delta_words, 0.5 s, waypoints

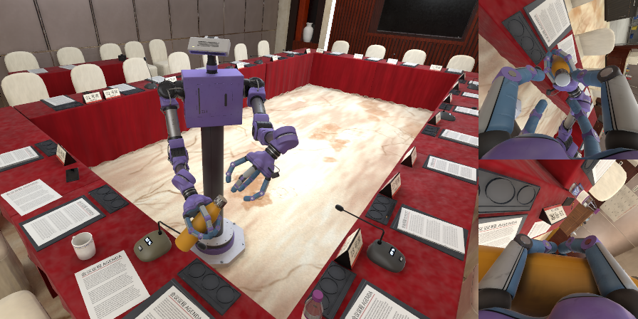R -85 808 781, 50 42 -76, 20 -91 -37, 9, tips 0 -16 171, 14 -1 171, -2 12 169, -14 -1 170. L 19 647 877, -66 71 -26, -27 -55 -79, 79, tips 0 49 179, 49 0 179, 0 -49 179, -49 0 179. Camera 1044, 2 51 86, 100 -3 0

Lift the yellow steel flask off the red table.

R right 5 up 2 away 1 tipnear 1 cw 2 tipleft 3 close 9t497513493i495503498m505493496r512493494 L left 1i500500500m500500500r500500500
